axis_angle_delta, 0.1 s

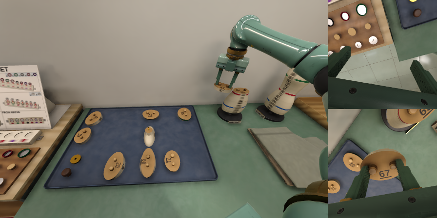R 520 -489 232, 0 2 -100, -81 -59 -1, 49. L 518 386 262, 0 0 -100, -78 -62 0, 110. Base. Camera 168 -33 521, 69 -29 -67, -39 -92 0

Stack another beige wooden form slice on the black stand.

right position: -0.6 -3.5 0.1; rotation: -0.02 -0.04 1.00 8.8; gripper: 3.9
left position: 0.0 0.0 0.0
base: 0.0 0.0 0.0
